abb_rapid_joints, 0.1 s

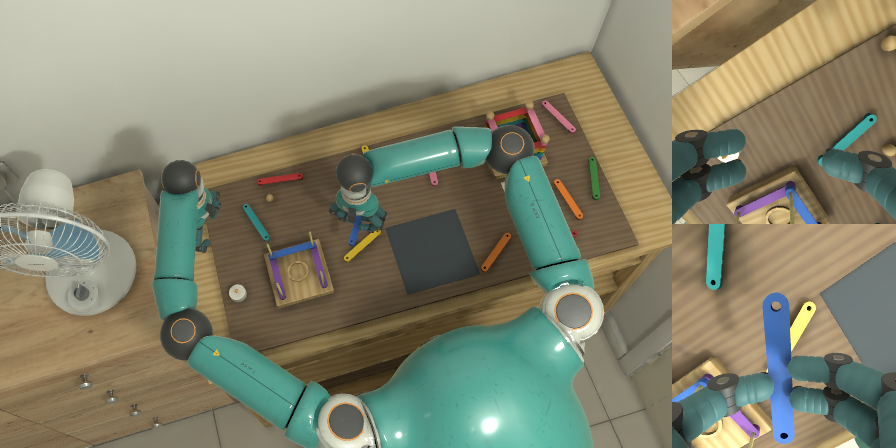R joints 127 42 -84 91 -76 86 28, 501 -3 119, 0 0 -100, -68 -74 0, 9, tips 0 -16 130, 12 11 131, -12 11 131. L joints 115 64 -73 65 -84 98 -17, 628 305 151, 0 1 -100, 72 -69 -1, 50, tips 0 34 131, 12 -33 132, -12 -33 132. Torso joints 384. Base. Camera -129 252 1585, 40 -13 -91, -44 -90 -7
T_ROB_R: MoveAbsJ [126.6,42.0,-84.1,90.8,-75.7,85.6,27.9], vmax, fine, tool0;
T_ROB_R: g_MoveTo 9.4;
T_ROB_R: Set_thumb [0.0,-15.5,129.7];
T_ROB_R: Set_index [11.5,11.0,130.6];
T_ROB_R: Set_middle [-11.5,10.8,130.9];
T_ROB_L: MoveAbsJ [114.6,64.3,-73.1,64.6,-83.5,98.2,-17.3], vmax, fine, tool0;
T_ROB_L: g_MoveTo 49.6;
T_ROB_L: Set_thumb [0.0,33.8,131.1];
T_ROB_L: Set_index [11.5,-32.9,132.1];
T_ROB_L: Set_middle [-11.5,-32.9,132.2];
Set_torso [384.1];
Set_base [0.0,0.0,0.0];

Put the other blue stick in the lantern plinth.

T_ROB_R: MoveAbsJ [128.6,38.5,-83.9,89.6,-74.1,85.2,40.0], vmax, fine, tool0;
T_ROB_R: g_MoveTo 0.0;
T_ROB_R: Set_thumb [0.0,-10.7,127.8];
T_ROB_R: Set_index [11.5,7.3,128.9];
T_ROB_R: Set_middle [-11.5,6.9,129.0];
T_ROB_L: MoveAbsJ [114.6,64.3,-73.1,64.7,-83.6,98.2,-17.2], vmax, fine, tool0;
T_ROB_L: Set_thumb [0.0,33.8,131.2];
T_ROB_L: Set_index [11.5,-33.2,132.2];
T_ROB_L: Set_middle [-11.5,-33.4,132.3];
Set_base [0.1,0.2,0.0];
